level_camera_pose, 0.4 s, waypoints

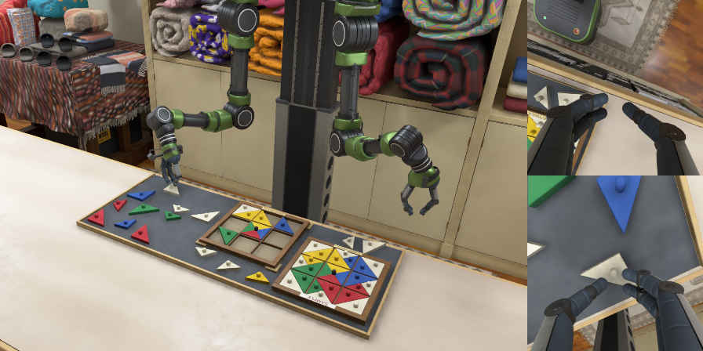R -314 856 1523, -1 100 0, -62 0 79, 20, tips 0 -19 146, 12 18 146, -12 17 146. L 499 771 1226, 0 100 0, 98 0 -19, 20, tips 0 19 146, 12 -18 146, -12 -18 146. Base. Camera 1809, 1 48 88, 100 -3 0
R422714631499600500438500579020t500500500i500500500m500500500 L625693556500600500598500481020t500500500i500500500m500500500 B500500500

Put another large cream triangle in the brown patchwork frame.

R422716630499600500438499579015t500504500i500497500m500496500 L625693557500600500598500481020i500499500m500499500 B499500500
